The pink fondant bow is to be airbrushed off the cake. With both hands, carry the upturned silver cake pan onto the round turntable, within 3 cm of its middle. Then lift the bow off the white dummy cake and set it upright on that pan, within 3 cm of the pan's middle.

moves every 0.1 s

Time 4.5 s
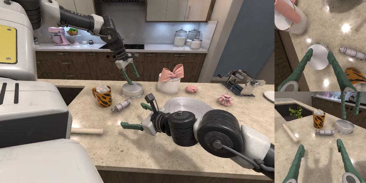C532 R497595349444546569569479570121e597561244 L498585416537592514443535426056e416491352

R495513530504513513500 L514510524505515497500
R497514530503513512500 L514510523505514497500
R501513529503512511500 L512509521505512498500
R501511525503510509500 L509507517504510498500
R503508519502507506500 L507505513503508498500
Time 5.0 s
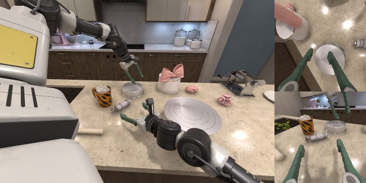C532 R496602363452532582585492553121e588578244 L504589427544589512429542444056e424496358

R502505513501505505500 L505503509502505499500
R502503507501503503500 L503502504502503499500
L502500501501501499500
R500500500
hold
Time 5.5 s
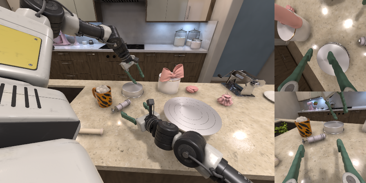C532 R497603366454530584587494550121e585581245 L505590429545589511427544448056e426497359

L500502500
L500508500
L500514501
L500519501
L500521501
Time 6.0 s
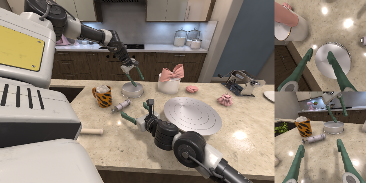C532 R497603366454530584587494550121e585581245 L505595429545589511427544447056e427500360

L500518500
L501512498
L507506492
L515506485
L522506479
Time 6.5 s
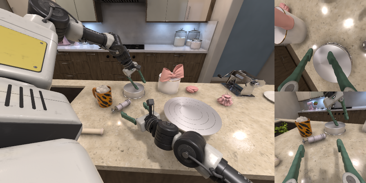C532 R497603366454530584587494550121e585581245 L510600426545589512427544448056e428501362

L525506475
L526506473
L526506472
L526506473e511495499
L525506475
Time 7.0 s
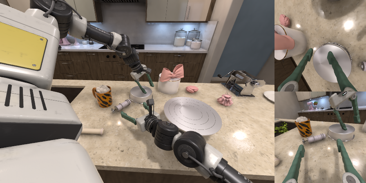C532 R497603366454530584587494550121e585581245 L523600413544589512427544448056e433498360

L519506480
L511505487
L505503493
L502499497
L501494498
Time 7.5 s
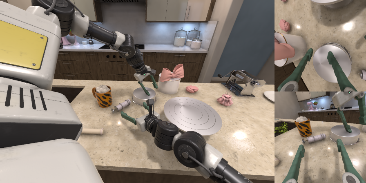C532 R497603366454530584587494550121e585581245 L527599408544589512427543448056e435496360

L501489499
L501488500
L500491500
hold
hold
